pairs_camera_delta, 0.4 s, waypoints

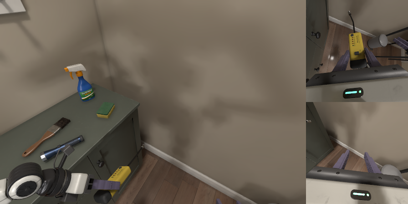R 274 371 503, 7 -3 100, 100 6 -7, 60. L -158 304 511, 56 46 69, 83 -25 -50, 60. Base. Head 6 40. Camera 1367, 0 -77 -64

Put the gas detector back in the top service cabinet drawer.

R: position x=+0 y=+0 z=+0 | L: position x=-68 y=-131 z=-29 rotation rx=+7.8 ry=+7.0 rz=-3.2 grip=-10 | base forward=+0 left=+0 turn_left=+0.0
